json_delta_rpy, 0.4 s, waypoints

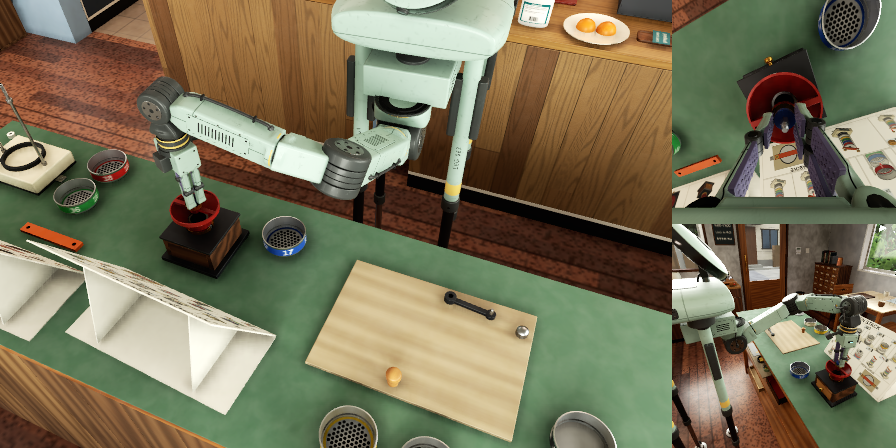R 577 -388 983, 0 0 -100, 46 89 0, 26. Base. Camera 1274 217 1812, -63 -24 -74, -33 94 -2

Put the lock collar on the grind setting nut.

{"arm": {"position": {"x": 0.0, "y": 0.0, "z": -3.7}, "grip": 0.12}, "base": {"forward": -0.5, "left": -0.8, "turn_left": 0.0}}
